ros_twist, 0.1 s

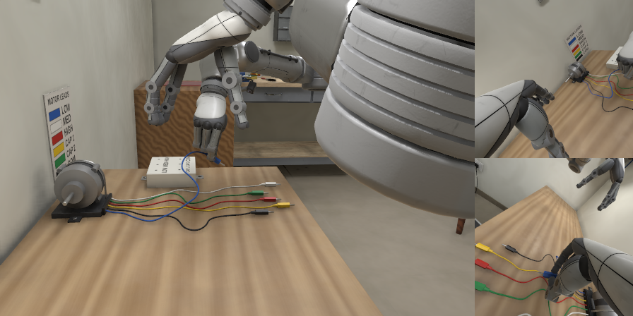R 643 -92 906, 8 2 -100, -11 99 1, 0, tips 18 38 122, 19 62 123, 7 48 70, -11 46 62. L 583 183 1056, 0 0 -100, -100 0 0, 104, tips 9 10 133, 25 -112 135, 6 -113 135, -11 -113 131. Camera 429 696 1157, 18 -94 -29, -98 -20 2

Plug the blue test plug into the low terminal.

right_twist: {linear: {x: 0.193, y: -0.089, z: 0.021}, angular: {x: 0.12, y: -0.72, z: -0.06}}
right_gripper: {position: 0.000}
right_thumb: {thumb_x: 0.001, thumb_y: 0.013, thumb_z: -0.002}
right_index: {index_x: 0.000, index_y: -0.012, index_z: 0.000}
right_middle: {middle_x: 0.000, middle_y: 0.000, middle_z: 0.000}
right_ring: {ring_x: 0.000, ring_y: 0.003, ring_z: -0.010}
left_twist: {linear: {x: 0.000, y: 0.000, z: 0.000}, angular: {x: 0.00, y: 0.00, z: 0.00}}
left_gripper: {position: 0.104}
left_thumb: {thumb_x: 0.000, thumb_y: 0.000, thumb_z: 0.000}
left_index: {index_x: 0.000, index_y: 0.000, index_z: 0.000}
left_middle: {middle_x: 0.000, middle_y: 0.000, middle_z: 0.000}
left_ring: {ring_x: 0.000, ring_y: 0.000, ring_z: 0.000}
